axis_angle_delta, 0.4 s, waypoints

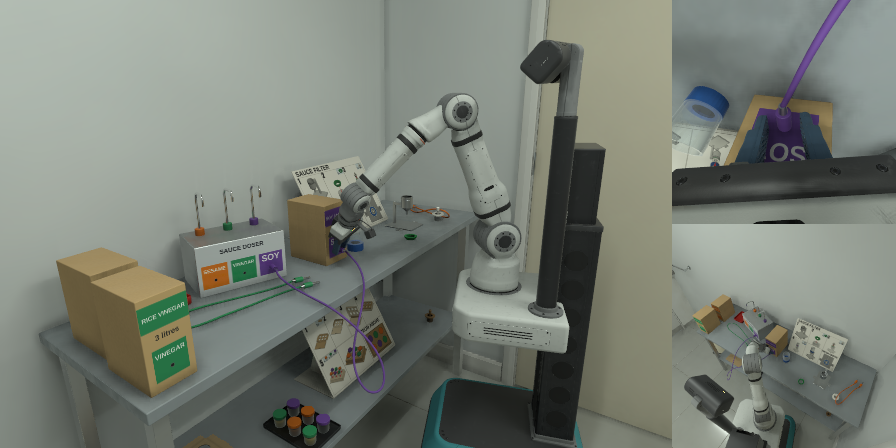R 539 86 874, 37 -38 -85, 35 90 -25, 34. Base. Camera 91 1397 1370, 32 -90 -29, -95 -32 -4

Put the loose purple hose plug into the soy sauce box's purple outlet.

position: -1.6 1.6 3.0; rotation: 0.74 -0.41 -0.54 0.3
